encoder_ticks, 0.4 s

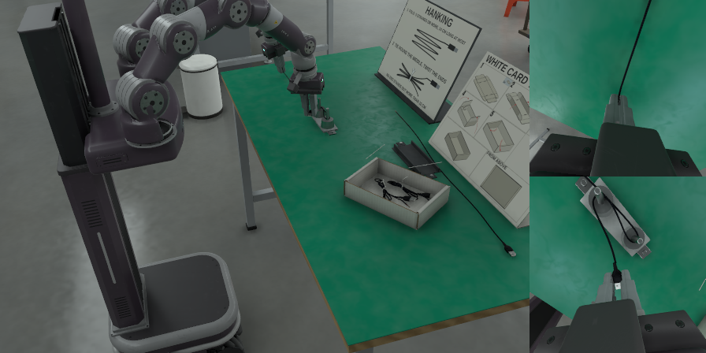R joints -21 43 23 66 1 41 -37, 547 -1 83, 11 5 -99, 84 -55 7, 14. L joints 27 60 15 54 0 38 -107, 580 458 37, 20 10 -97, -96 -17 -21, 2. Torso joints 687. Base. Camera 100 -1382 838, 17 81 -56, 97 -25 -7
1810,2533,2313,2795,2054,2519,1633,14,2360,2729,2218,2659,2050,2485,833,2,687,0,0,2048

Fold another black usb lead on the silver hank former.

1851,2657,2252,2647,2045,2488,1138,0,2360,2728,2218,2660,2050,2485,833,0,687,0,0,2048
